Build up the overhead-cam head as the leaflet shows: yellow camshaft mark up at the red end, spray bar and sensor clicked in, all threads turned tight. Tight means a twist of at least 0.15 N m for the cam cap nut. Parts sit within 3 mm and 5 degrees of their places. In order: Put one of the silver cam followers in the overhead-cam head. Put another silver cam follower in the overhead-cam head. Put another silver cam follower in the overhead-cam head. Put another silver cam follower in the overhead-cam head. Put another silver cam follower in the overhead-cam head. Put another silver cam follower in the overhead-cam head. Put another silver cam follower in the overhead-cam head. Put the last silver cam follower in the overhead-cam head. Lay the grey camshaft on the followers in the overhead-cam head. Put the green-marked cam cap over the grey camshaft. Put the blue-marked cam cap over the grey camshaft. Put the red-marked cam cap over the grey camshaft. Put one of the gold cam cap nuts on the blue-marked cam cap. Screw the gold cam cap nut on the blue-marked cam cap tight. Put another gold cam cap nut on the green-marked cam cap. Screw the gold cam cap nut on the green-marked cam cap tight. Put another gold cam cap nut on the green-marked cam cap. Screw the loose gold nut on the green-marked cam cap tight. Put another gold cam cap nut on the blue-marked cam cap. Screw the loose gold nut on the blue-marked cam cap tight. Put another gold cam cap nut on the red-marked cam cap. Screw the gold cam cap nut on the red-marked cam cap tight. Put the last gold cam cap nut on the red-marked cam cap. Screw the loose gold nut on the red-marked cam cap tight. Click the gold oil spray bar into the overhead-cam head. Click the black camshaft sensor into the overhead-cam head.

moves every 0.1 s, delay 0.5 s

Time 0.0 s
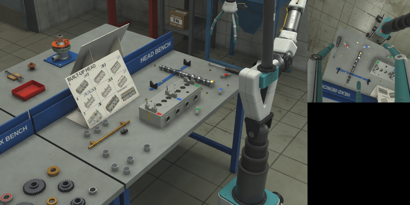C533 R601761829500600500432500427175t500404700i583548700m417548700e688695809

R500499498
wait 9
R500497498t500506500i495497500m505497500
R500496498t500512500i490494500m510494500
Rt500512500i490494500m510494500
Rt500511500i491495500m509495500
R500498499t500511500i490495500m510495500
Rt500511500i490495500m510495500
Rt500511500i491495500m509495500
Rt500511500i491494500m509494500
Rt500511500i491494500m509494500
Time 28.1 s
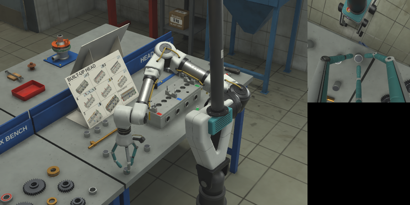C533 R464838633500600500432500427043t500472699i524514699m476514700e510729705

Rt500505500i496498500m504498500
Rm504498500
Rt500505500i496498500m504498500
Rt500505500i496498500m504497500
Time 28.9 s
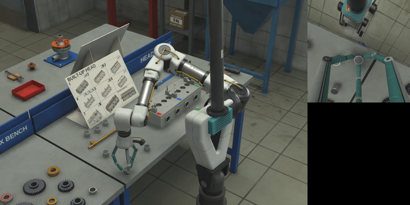C533 R464840633499600500432500427035t500477699i521512699m479512699e509731705

Rt500513496i486492495m516491495
Rt500510497i489494496m512493496
Ri488494496m512492496
Rm512492495
Ri488493495
Ri487493495m513491495
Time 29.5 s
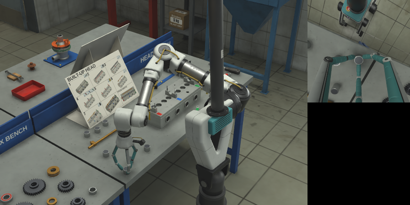C533 R464840633500600500432500427028t500480699i518510700m482510700e509731705

Rt500510497m514491495
Ri487492496
R501495500m515491495
R501488502500501500500t500511497i487492495
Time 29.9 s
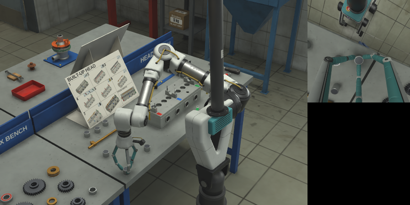C533 R464840633499600500432499427027t500481699i517510699m483510699e509731705

R504481509500504500500i486492495
R507476519500508500500m516490494e517483515
R512472532500513500500t500512496i485491494
R516470545501517500500
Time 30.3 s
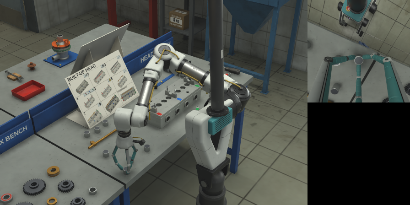C533 R464840633499600500432500427027t500481699i517510699m482510699e509731705

R520470555500521499500t500513496i484491494m517489494
R523470563500524499500e552479542
R525471567500526499500e557480541
R525471569501528500500e561480538
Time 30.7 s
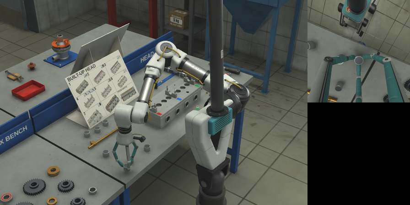C533 R465836636499600500429499430027t500481699i517510699m482510699e512728707

R525471569501530500500e562484535
R525471569501531499500e563486531
R525472569500531499500e563491528
R525472570500532499500e563493524
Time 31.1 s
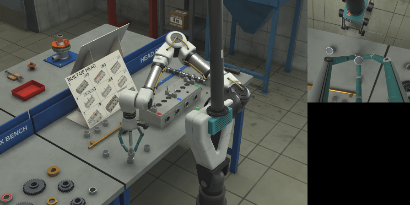C533 R469828649499600500418499443027t500481699i517510699m482510699e525721720

R525472570501532499500e562494520
R525472570501532499500e559496516
R525472569501532499500e557498513
R525472569501531500500e554500510
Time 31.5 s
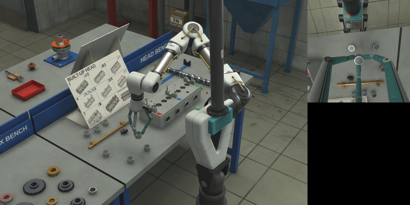C533 R478817675499600500403499476027t500481699i517510699m482510699e545715732

R525474569501530500500e551502508
R525477570501529500500e546505507
R524485567501527499500t500512496i484490494m518490493e539509507
R523496563500524499500e532512507
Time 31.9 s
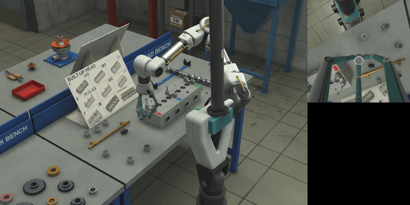C533 R486809699500600500401500512027t500481699i517510699m482510699e565713739

R520509554501521499500
R515522542501517499500
R511530528501514500500
R506534516501512500500
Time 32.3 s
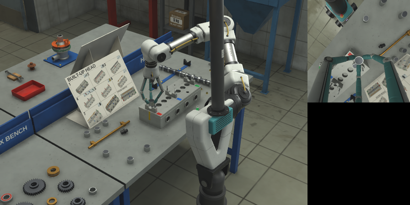C533 R493800722499600500410499544027t500481699i517510699m482510699e582713742

R503531507501508500500
R501526502501505500500e498509504
R500518499
R500509498
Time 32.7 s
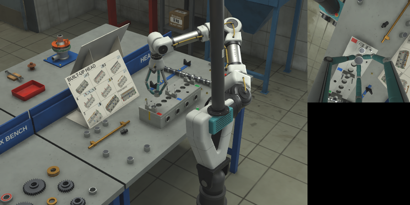C533 R500802741500600500424500565027t500481699i517510699m483510699e591717745

hold
hold
hold
R500504498
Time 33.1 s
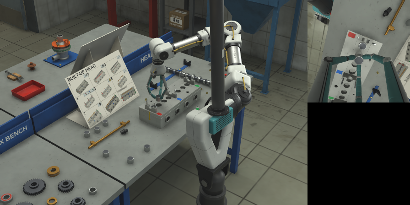C533 R501813746500600500432500573027t500481699i517510699m483510699e591722747

R500509498
R500513498
R500514499
R500513499
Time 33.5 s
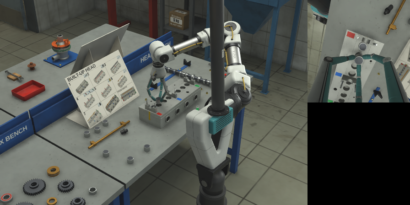C533 R501815745500600500432500574027t500481699i517510699m483510699e591722747

R500510499500500501500
R500506498
hold
hold
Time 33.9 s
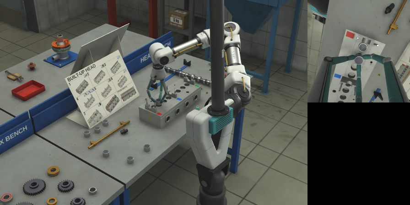C533 R501818745500600500432500574027t500481699i517510699m483510699e591723748

hold
hold
Rt500506498i492496497m509494497
Rt500499500i499500500m500500501
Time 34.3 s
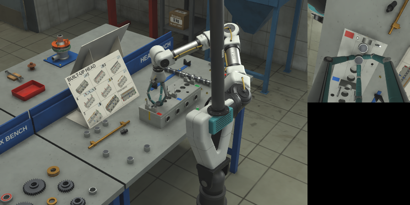C533 R501822745500600500432500574027t500481699i517510699m483510699e590725748

Ri501500500m499501500
Rt500499500i501501500m499501500
Rt500498500i502501500m499501499
Rt500497500i502501500m498501500
R500499499i502501500
Rt500498500i502501500m498501500
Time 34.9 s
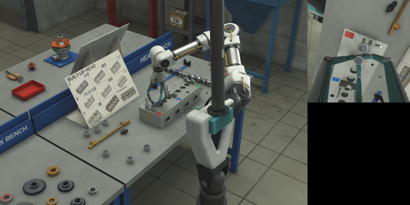C533 R501822745499600500432500574028t500480699i518510699m482510699e590725748

R500494499t500496500i503502500m497502500
R500486498i503502500
R498474496500498500500t500497501m498501500
R495463492500496500500e499486494
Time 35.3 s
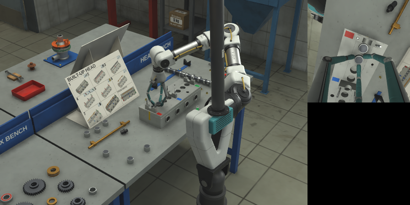C533 R501822745499600500432500574034t500477699i520512699m480512699e590725748

R487458484500495500500e491481492
R478460473500493499500e480477490
R468471460500492499500e467480490
R458485448500490499500e454484490
R452500440500488500500e444490489
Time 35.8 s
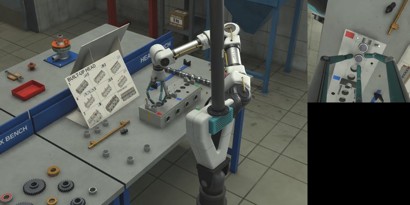C533 R501819745500600500432500573042t500473699i524514699m476514700e591724748

R449511436500487500500e439495488
R449518434500486500500e436500486
R448521434499486501500e435504483
R448523435499486501500e434508480
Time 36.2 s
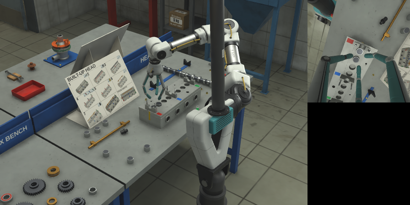C533 R495807738500600500427500568043t500472700i524514699m476514700e586717745

R448524435499486501500e436512478
R449524435500486501500e434515473
R449524435500486501500e436518470
R451523437500487501500e438519466
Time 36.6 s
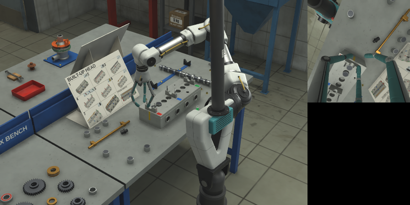C533 R482808722500600501419500559043t500472700i524514699m476514700e566714740

R453522440500488501500e445520466
R457520446500490501500e451520466
R462518451500491501500e456521467
R467517458499493501500e464520471
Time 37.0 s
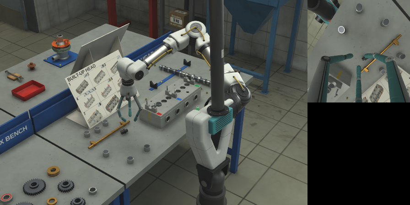C533 R463817698501600500410500544043t500472700i524514699m476514700e544717732

R472515464499494501500
R478515472500495501500
R485514479
R491512486
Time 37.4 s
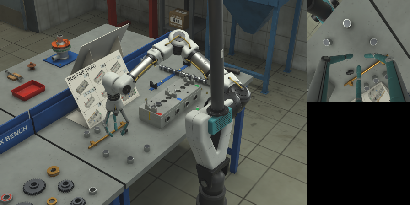C533 R450823681501600500405500533043t500472700i524514699m476514700e524722720

hold
hold
hold
hold
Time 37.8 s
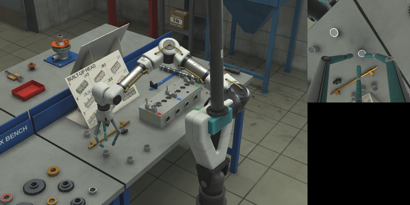C533 R438830666500600500403500524043t500472700i524514699m476514700e514728711

R501505500
R502510502499499500500
R502515502
R501517501
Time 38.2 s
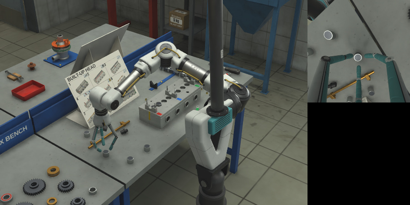C533 R436833663500600500403500523043t500472700i524514699m476514700e511731708

R501515500
R501512499
R501507499
R500503499
